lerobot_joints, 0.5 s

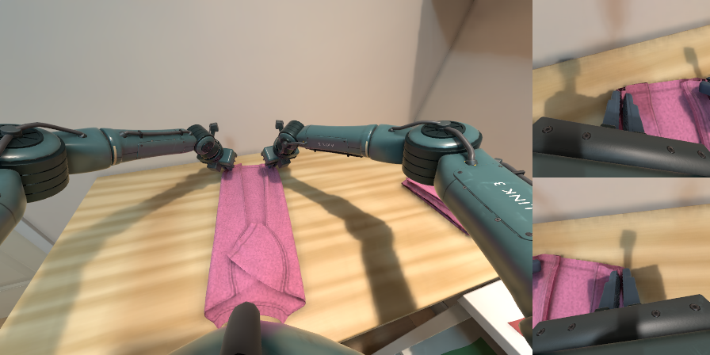R joints 92 17 -109 61 -98 44 -148, 692 -83 799, 54 19 -82, 34 -94 1, 7. L joints 96 16 -117 61 90 -38 31, 692 78 799, 54 -22 -81, -35 -94 2, 8. Torso joints 264. Base. Camera 113 -8 1204, 78 -7 -62, -9 -100 0
{"right_j1.pos": 91.7, "right_j2.pos": 17.3, "right_j3.pos": -108.6, "right_j4.pos": 60.9, "right_j5.pos": -97.9, "right_j6.pos": 43.8, "right_j7.pos": -148.3, "right_grip.pos": 7, "left_j1.pos": 95.5, "left_j2.pos": 15.7, "left_j3.pos": -116.8, "left_j4.pos": 60.9, "left_j5.pos": 90.2, "left_j6.pos": -38.3, "left_j7.pos": 31.2, "left_grip.pos": 7, "t1.pos": 264.1, "forward.pos": 0.0, "left.pos": 0.0, "turn_left.pos": 0.0}

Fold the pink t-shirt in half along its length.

{"right_j1.pos": 91.3, "right_j2.pos": 16.7, "right_j3.pos": -108.6, "right_j4.pos": 60.4, "right_j5.pos": -97.8, "right_j6.pos": 43.8, "right_j7.pos": -148.2, "right_grip.pos": 6, "left_j1.pos": 95.1, "left_j2.pos": 15.1, "left_j3.pos": -116.9, "left_j4.pos": 60.4, "left_j5.pos": 90.1, "left_j6.pos": -38.6, "left_j7.pos": 31.4, "left_grip.pos": 7, "t1.pos": 263.6, "forward.pos": -0.2, "left.pos": 0.1, "turn_left.pos": 0.0}
